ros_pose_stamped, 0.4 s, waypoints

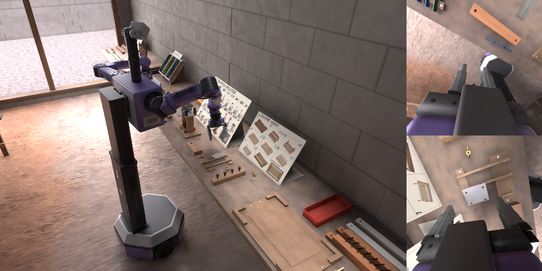R 427 -297 153, -4 -27 -96, -96 27 -3, 94. L 328 500 254, 0 0 -100, 17 -98 0, 34. Base. Camera -543 -1534 1131, 48 70 -52, 82 -57 -1
right_pose: {position: {x: 0.4271, y: -0.2966, z: 0.1530}, orientation: {x: 0.594, y: -0.792, z: 0.096, w: 0.099}}
right_gripper: {position: 0.0940}
left_pose: {position: {x: 0.3281, y: 0.5000, z: 0.2537}, orientation: {x: -0.996, y: -0.088, z: -0.002, w: 0.002}}
left_gripper: {position: 0.0339}
base: {forward: 0.0000, left: 0.0000, turn_left: 0.000}

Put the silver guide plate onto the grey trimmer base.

right_pose: {position: {x: 0.4255, y: -0.3052, z: 0.0202}, orientation: {x: 0.643, y: -0.751, z: 0.099, w: 0.112}}
left_pose: {position: {x: 0.3284, y: 0.4999, z: 0.2535}, orientation: {x: -0.996, y: -0.088, z: -0.002, w: 0.002}}
